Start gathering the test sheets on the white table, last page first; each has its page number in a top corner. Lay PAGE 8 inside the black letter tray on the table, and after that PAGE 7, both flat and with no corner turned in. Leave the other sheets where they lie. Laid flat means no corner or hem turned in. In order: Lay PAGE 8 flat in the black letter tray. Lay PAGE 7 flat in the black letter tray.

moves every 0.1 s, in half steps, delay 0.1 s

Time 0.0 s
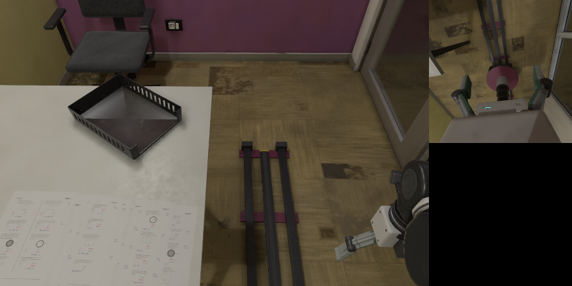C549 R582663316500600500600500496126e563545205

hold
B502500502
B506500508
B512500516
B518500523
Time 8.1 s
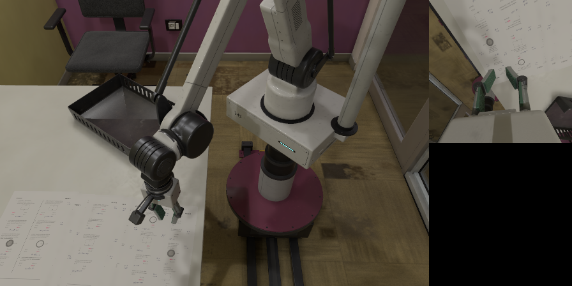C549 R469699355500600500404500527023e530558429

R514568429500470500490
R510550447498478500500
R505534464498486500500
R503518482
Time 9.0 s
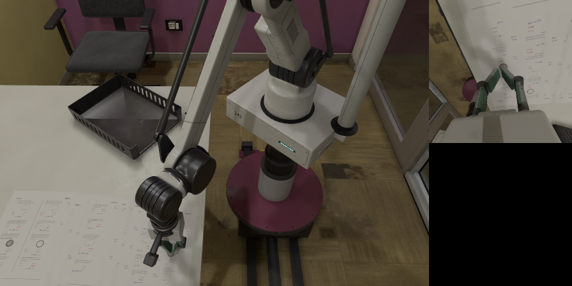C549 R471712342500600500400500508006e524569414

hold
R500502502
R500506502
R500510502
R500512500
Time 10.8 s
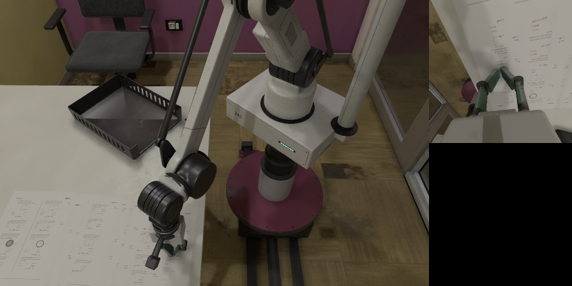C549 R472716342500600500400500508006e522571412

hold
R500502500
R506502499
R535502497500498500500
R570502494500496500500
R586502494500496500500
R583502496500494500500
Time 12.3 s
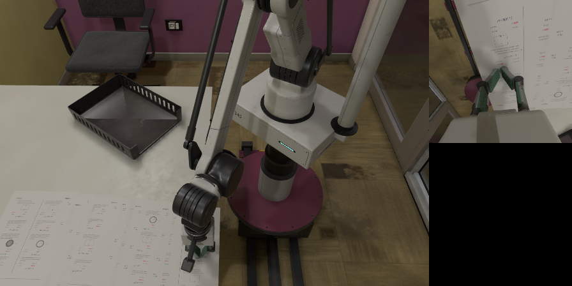C549 R490716341500600500400500503006e531568411

R502494500499502504526
R508484501500502512540
R518480503501500520540
R530482500502500529540
R536494499501500536540
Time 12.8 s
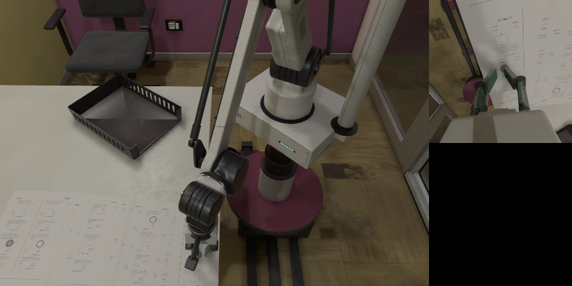C549 R491714341494600500400494504024e534566412

R538502500502500543540
R524508500502500545531
R510510497501500547500
R498512500501500547500
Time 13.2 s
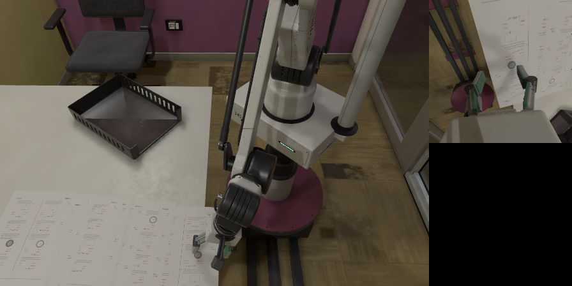C549 R497714341470595501405470504081e542564410

R490514501503500547495
R482512501503500547500
R476510498501500547490
R474508500502500543500
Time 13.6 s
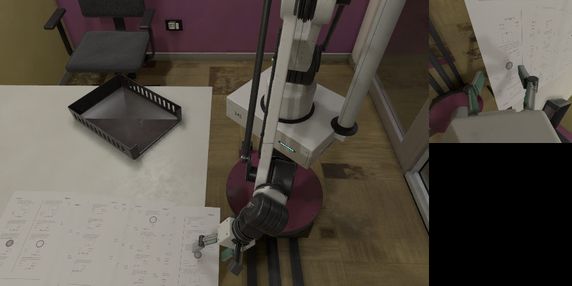C549 R496716341444583502417444503078e547569402

R476504500501500536478
R486500502502500525500
R498496500502500512466
R508494501
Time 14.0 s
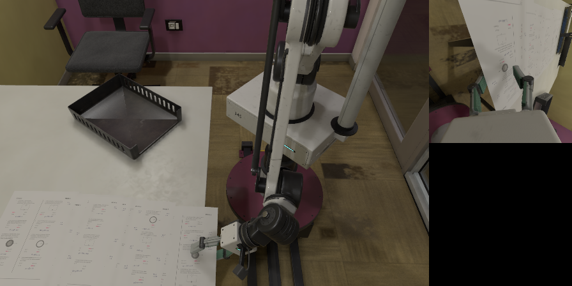C549 R492717341427568502432427503052e549576394

R514494500500500500472
R520492499
R523492497
R518496499
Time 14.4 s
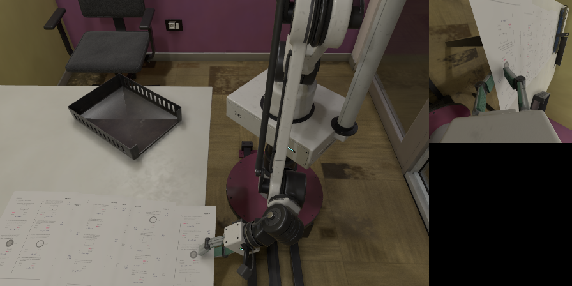C549 R494716341426567503433426502013e550576394

hold
R502500500
R500500500500500500487
hold
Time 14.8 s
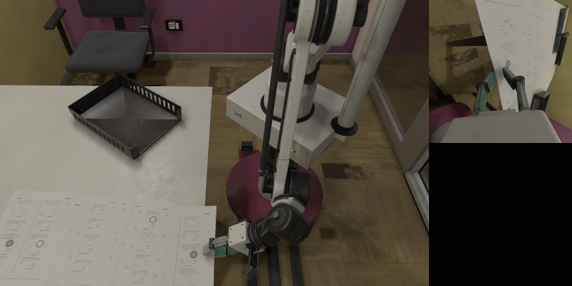C549 R496716341426567503433426502013e552575394

hold
hold
R500498500
R506486501501500496500
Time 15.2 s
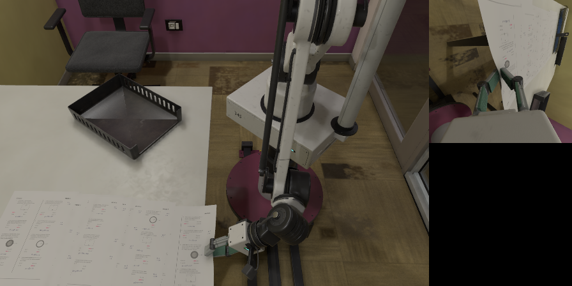C549 R496716341426567503433426502002e552575394

R512472500499500492500
R518452501498500484500
R520436499499500478500
R516420500498500469500
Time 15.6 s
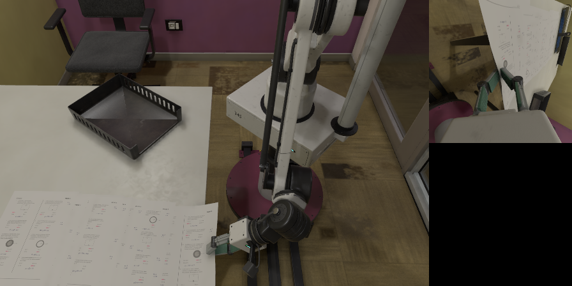C549 R498711341429571503430429503002e553571399

R508414499497500463500
R498412502498500459500
R490412501498500455500
R480412501498500455500
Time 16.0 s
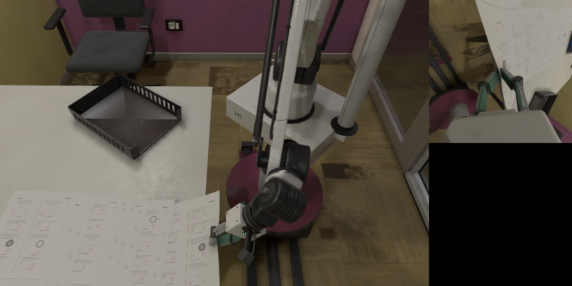C549 R500697341446584503416446503002e553558418

R471412502496500455500
R462408500496500455500
R453404501496500455500
R447396502498500457500
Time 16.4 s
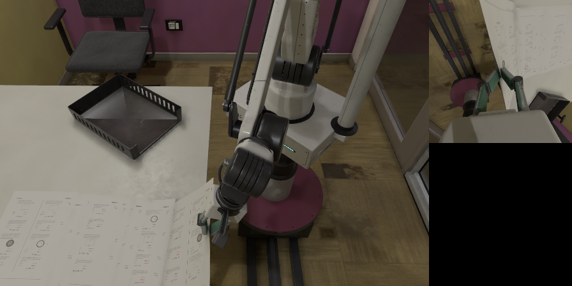C549 R495681341471596502404471504002e551551434

R445392504497500463500
R444390508498498471500
R441394516499496480500
R435416541500490488500
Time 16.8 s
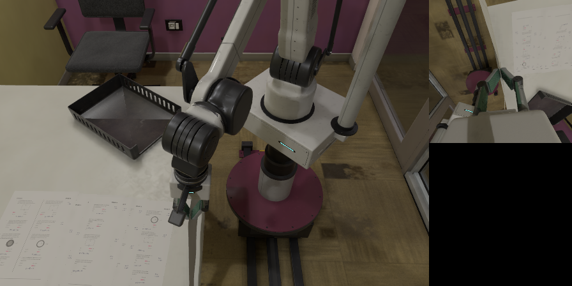C549 R486662341494600501400494504002e548550441

R429444568499484494500
R424474590500478500500
R425492600500476502500
R426500604502476502500
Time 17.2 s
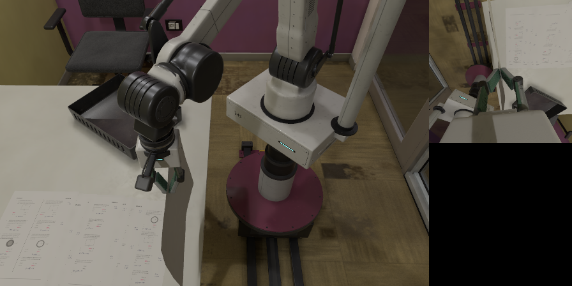C549 R474650352500600499400500495002e547548448

R428502607502476502500
R428502607502474502500
R426504604502474502500
R426502606502474502500
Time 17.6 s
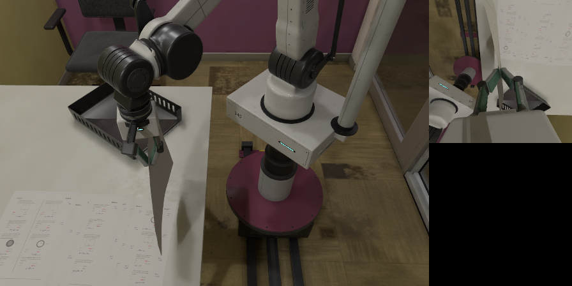C549 R461650371499600499402499480002e548547454

R426502606502474502500
R428502607502474502500
R428504605502476500500
R428504605502476500500
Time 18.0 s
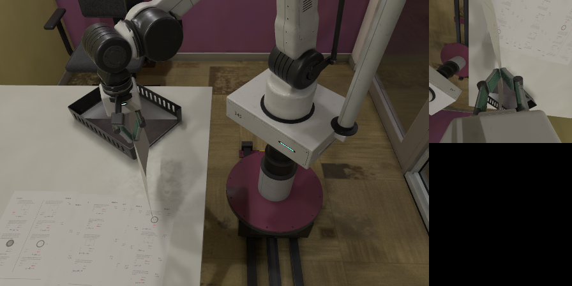C549 R448650390499600499406499465002e547546458

R426502606502476500500
R426502606502474500500
R426502606502474500500
R428502605502474502500
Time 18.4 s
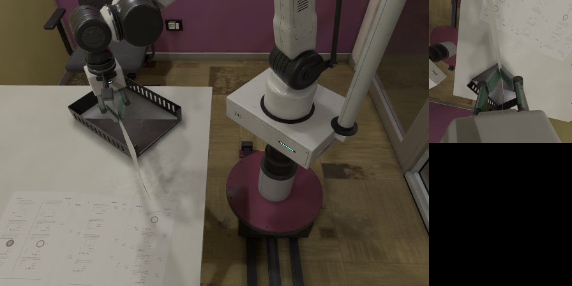C549 R435650409500600499413499451002e543547460

R428502605502474502500
R428502605500474500500
R426502606500476500500
R428502607502476500500
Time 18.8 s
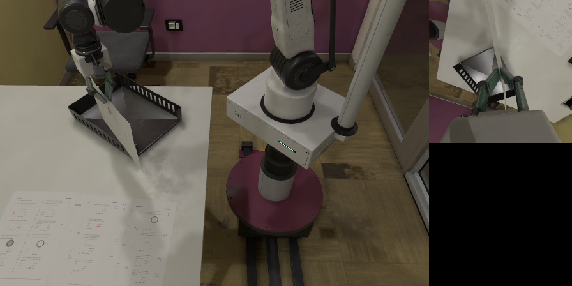C549 R422651427499600499422499437002e537548462

R428502605502476500500
R433502595502476500500
R443502585502480500500
R458502563502486500500
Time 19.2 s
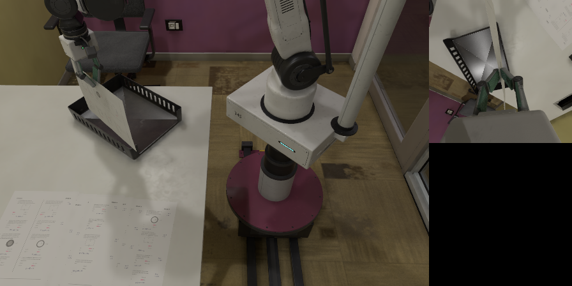C549 R409651446500600499432500426002e529550465

R472502542502490500500
R485500522
hold
hold
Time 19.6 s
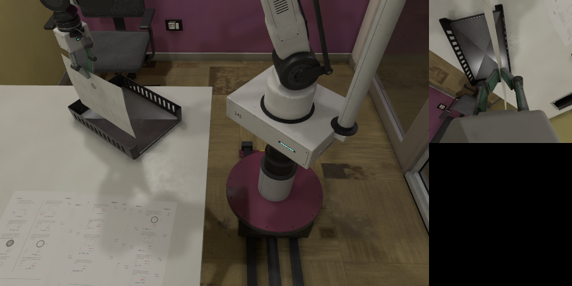C549 R403651455500600500438500422002e524552467

hold
hold
hold
hold
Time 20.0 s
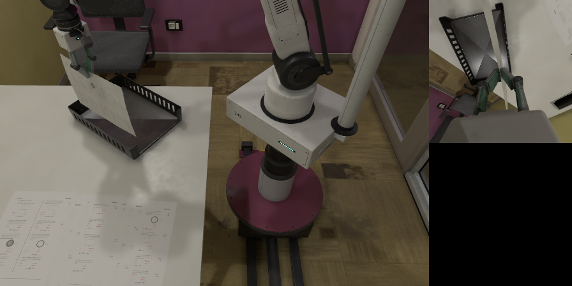C549 R403651455500600500438500422002e524552467

hold
hold
hold
hold
hold
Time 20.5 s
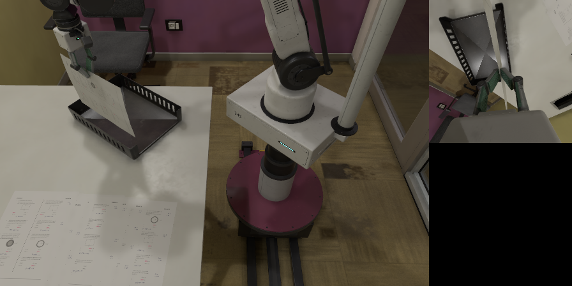C549 R403651455500600500438500422002e524552467

hold
hold
hold
hold
hold
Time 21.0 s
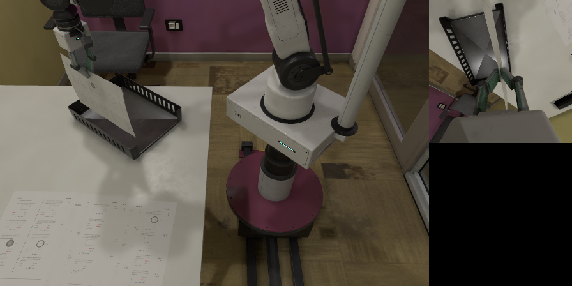C549 R403651455500600500438500422002e524552467

hold
hold
hold
hold
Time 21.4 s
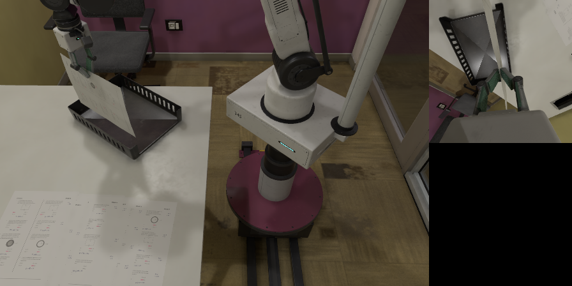C549 R403651455500600500438500422002e524552467

hold
hold
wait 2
R496516497
R495534495
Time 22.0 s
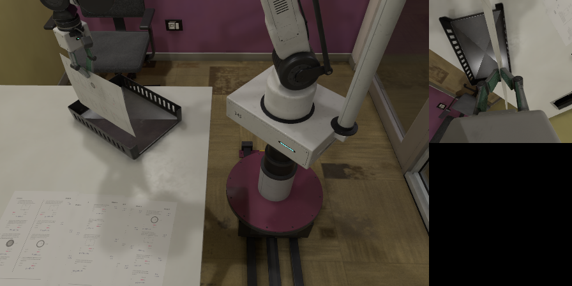C549 R403651455500600500438500422002e524552467

R495560495500498500500
R498576502
R513578520
R530570543
